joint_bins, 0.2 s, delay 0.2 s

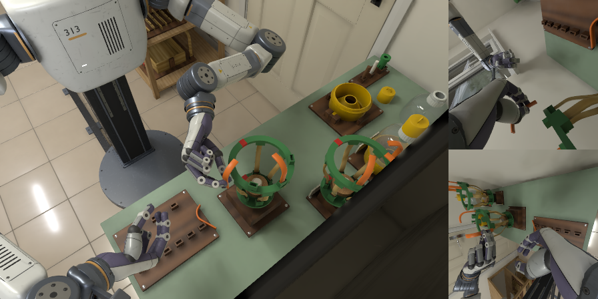R joints 85 35 -83 58 142 -88 55, 585 -113 236, -65 76 -3, 40 32 -86, 17, tips 15 31 124, 24 63 125, 6 63 125, -10 40 66, -21 40 59. L joints 59 33 -60 120 16 -58 -36, 611 36 252, 97 14 -20, -12 98 13, 0, tips 15 -42 124, 23 -54 125, 6 -54 125, -10 -42 56, -22 -42 51. Torso joints 636. Base. Camera 836 -132 812, -43 32 -85, 60 80 0

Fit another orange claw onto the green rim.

128 128 128 128 128 128 128 46 128 128 128 128 128 128 128 128 128 128 128 128 128 128 128 128 119 133 122 109 111 140 0 128 128 128 128 128 128 128 128 128 128 128 128 128 128 128 128 128 128 128
